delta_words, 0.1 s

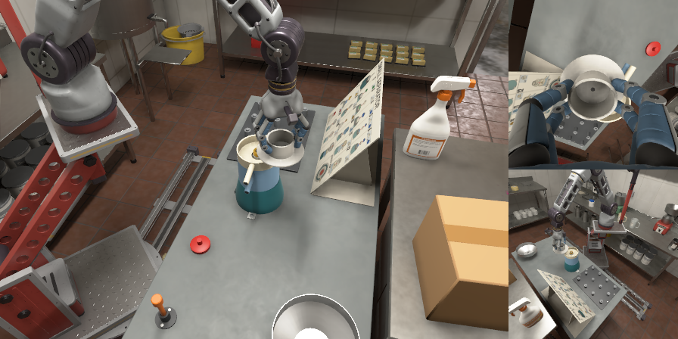R 49 570 661, 1 100 -1, -97 0 -26, 53, tips 19 -35 146, 18 34 146, -18 35 146, -18 -36 146. Base. Camera 1625, -2 71 70, 100 3 0

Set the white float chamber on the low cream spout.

R left 33 down 1 away 38 tipaway 0 close 15t500517496i500475493m500474493r500527493 B500500500
